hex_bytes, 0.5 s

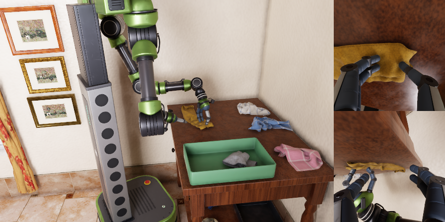R 24 718 1352, 41 56 72, -87 0 49, 89, tips 0 -54 145, 12 52 147, -12 53 146. L 193 756 1395, 2 100 -3, 45 -4 -89, 41, tips 0 29 146, 12 -28 147, -12 -28 147. Base. Camera 1542, -2 43 90, 100 5 0

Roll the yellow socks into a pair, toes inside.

8008008008008008004B28008008008008008008008008007FB80684C800800800ADD800800800800800800800800800800800800
